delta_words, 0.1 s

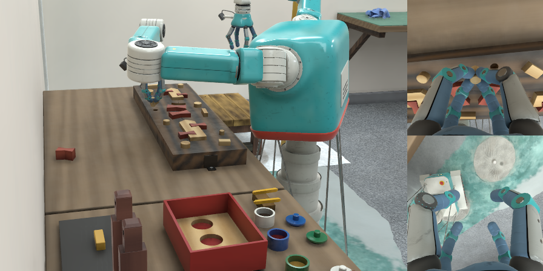R 158 418 2074, 2 100 0, 95 -2 31, 60, tips 0 -36 123, 36 0 123, 0 37 123, -37 0 124. L -145 501 1622, 1 100 0, -82 1 58, 8, tips 0 11 122, 10 0 122, 0 -10 122, -11 0 122. Base. Camera 599, 1 36 93, 100 -3 0

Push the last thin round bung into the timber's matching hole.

R right 0 close 1t500500500i501500501m500500500r500500500 L right 4 away 29 tipaway 0 close 8t500470475i460501459m500538461r540501462 B500500500
